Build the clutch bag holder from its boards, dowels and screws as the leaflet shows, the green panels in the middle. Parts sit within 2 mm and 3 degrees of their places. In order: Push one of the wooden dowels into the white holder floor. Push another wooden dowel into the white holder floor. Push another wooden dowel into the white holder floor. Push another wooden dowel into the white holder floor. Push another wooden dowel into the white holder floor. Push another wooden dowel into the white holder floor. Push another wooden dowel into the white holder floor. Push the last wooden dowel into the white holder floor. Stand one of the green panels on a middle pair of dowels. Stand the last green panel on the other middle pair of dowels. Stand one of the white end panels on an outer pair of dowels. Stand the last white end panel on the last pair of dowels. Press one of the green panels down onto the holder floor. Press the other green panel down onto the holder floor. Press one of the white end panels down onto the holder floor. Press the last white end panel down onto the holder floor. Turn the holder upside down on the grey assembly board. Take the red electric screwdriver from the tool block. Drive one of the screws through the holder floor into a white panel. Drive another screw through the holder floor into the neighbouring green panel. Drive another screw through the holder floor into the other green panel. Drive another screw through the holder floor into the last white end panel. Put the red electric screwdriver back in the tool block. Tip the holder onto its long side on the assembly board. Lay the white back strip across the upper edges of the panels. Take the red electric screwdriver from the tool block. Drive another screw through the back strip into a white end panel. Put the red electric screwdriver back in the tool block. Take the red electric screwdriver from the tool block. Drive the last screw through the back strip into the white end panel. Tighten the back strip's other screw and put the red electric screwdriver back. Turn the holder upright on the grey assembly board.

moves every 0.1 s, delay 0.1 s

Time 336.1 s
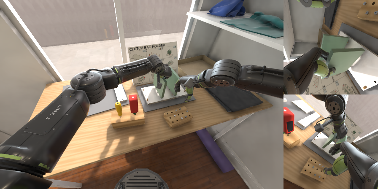C548 R553597338500600500466500594056t515511625i523582625m506582625r490540566l479539559e625544273 L535609389482581556402493479011t515468625i523441625m506443624r490457556l478458551e460561313 E500547

L499498498
hold
hold
hold
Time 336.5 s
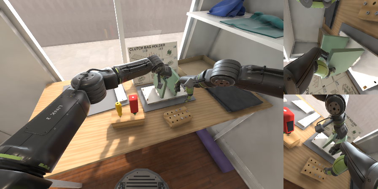C548 R553597338500600500466500594056t515511625i523582625m506582625r490540566l479539559e625544273 L535609389482581556403493478011t515468625i523441625m506443624r490457556l478458551e460561313 E500547

hold
L499499498
L499500498
L499500498
L499499498
